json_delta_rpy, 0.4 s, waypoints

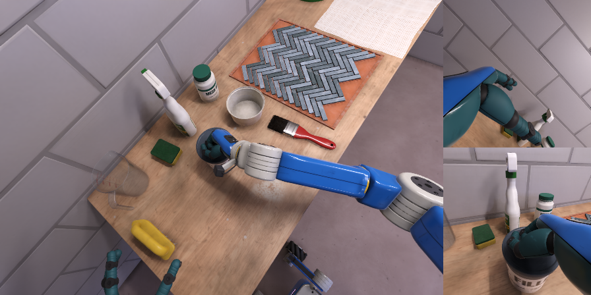R 714 -194 102, 37 52 -77, 83 -56 2, 0, tips 34 65 102, 20 42 64, 5 41 64. L 571 41 303, 62 -79 0, -79 -62 0, 96, tips 15 12 123, 21 -106 124, 4 -106 125. Camera 455 -131 690, 37 -16 -91, -71 -68 -17

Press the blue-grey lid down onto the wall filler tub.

{"right": {"position": {"x": -0.4, "y": 0.1, "z": 7.4}, "rotation": {"roll": 0.9, "pitch": 1.3, "yaw": -0.1}, "thumb": {"thumb_x": 0.2, "thumb_y": 0.6, "thumb_z": 0.5}, "index": {"index_x": 0.0, "index_y": 0.0, "index_z": -0.1}, "middle": {"middle_x": 1.3, "middle_y": 0.1, "middle_z": -0.1}}, "left": {"position": {"x": 3.4, "y": -0.7, "z": -1.5}, "rotation": {"roll": 0.0, "pitch": 0.1, "yaw": 0.0}}}
